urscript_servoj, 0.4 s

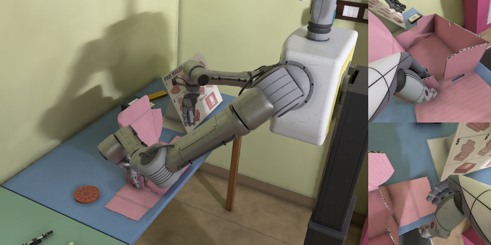R joints 29 37 -38 106 47 -102 101, 547 -204 144, -38 47 -80, 50 -63 -60, 57, tips 13 14 134, 25 87 136, 7 88 135, -11 88 131. L joints 41 29 -54 70 85 -65 -58, 587 134 18, -16 6 -99, 1 100 6, 0, tips 17 -42 134, 26 -56 135, 7 -55 133, -12 -55 130. Torso joints 901. Base. Camera -143 1184 1051, 39 -77 -51, -88 -48 3
servoj([0.4991, 0.6408, -0.6719, 1.8505, 0.8271, -1.7753, 1.7655]) # right
rq_move(115) # right
set_thumb([0.013, 0.014, 0.134]) # right
set_index([0.025, 0.087, 0.136]) # right
set_middle([0.007, 0.088, 0.135]) # right
set_ring([-0.011, 0.088, 0.131]) # right
servoj([0.7135, 0.5085, -0.9351, 1.2136, 1.4881, -1.1355, -1.0150]) # left
rq_move(255) # left
set_thumb([0.017, -0.042, 0.134]) # left
set_index([0.026, -0.056, 0.135]) # left
set_middle([0.007, -0.055, 0.133]) # left
set_ring([-0.012, -0.055, 0.130]) # left
set_torso([0.901])
set_base([0.000, 0.000, 0.0000])

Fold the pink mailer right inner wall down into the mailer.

servoj([0.4908, 0.6740, -0.7025, 1.7116, 0.7897, -1.7319, 1.6874]) # right
rq_move(114) # right
set_thumb([0.012, 0.014, 0.134]) # right
set_middle([0.007, 0.087, 0.135]) # right
servoj([0.7281, 0.4791, -0.9410, 1.1401, 1.5092, -1.1571, -1.0434]) # left
set_thumb([0.019, -0.063, 0.126]) # left
set_index([0.023, -0.046, 0.131]) # left
set_middle([0.006, -0.052, 0.133]) # left
set_ring([-0.011, -0.055, 0.130]) # left
set_torso([0.900])
set_base([0.000, 0.000, 0.0001])
